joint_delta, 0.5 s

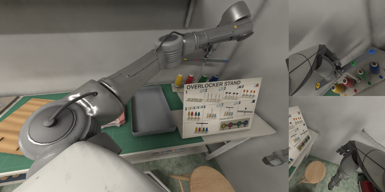R joints 134 60 -92 133 -68 103 -32, 350 -163 321, 0 0 -100, 54 -84 0, 104, tips 9 -10 133, 25 112 135, 7 113 135, -11 113 131. L joints 97 22 -67 42 55 -88 71, 876 127 295, 1 0 -100, -83 -56 -1, 11, tips 16 -34 134, 26 -61 135, 7 -62 135, -11 -47 60. Torso joints 641. Base. Camera 120 50 544, 56 45 -70, 62 -78 0

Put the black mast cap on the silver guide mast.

Rt500500500i500500500m500500500r500500500 L492497499501495506504489t496486495i499505498m500508496r500501500 B500500500
